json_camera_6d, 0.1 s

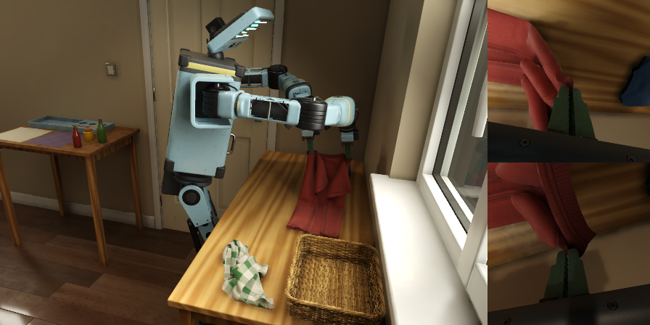R 443 -31 1491, 18 86 48, 25 -51 82, 2. L 294 -55 1532, 19 86 48, 26 -52 81, 3. Base. Camera 1508, 3 -93 -37
{"right": {"position": [0.443, -0.031, 1.491], "rotation": [-0.952, 0.029, 0.304, 0.247, -0.514, 0.822], "gripper": 0.002}, "left": {"position": [0.294, -0.055, 1.532], "rotation": [-0.945, 0.028, 0.326, 0.265, -0.518, 0.813], "gripper": 0.003}, "base": [0.000, 0.000, 0.000]}

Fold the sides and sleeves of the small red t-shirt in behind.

{"right": {"position": [0.447, -0.021, 1.518], "rotation": [-0.952, 0.034, 0.303, 0.246, -0.505, 0.827], "gripper": 0.000}, "left": {"position": [0.298, -0.044, 1.558], "rotation": [-0.946, 0.026, 0.323, 0.265, -0.512, 0.817], "gripper": 0.000}, "base": [0.000, 0.000, 0.000]}
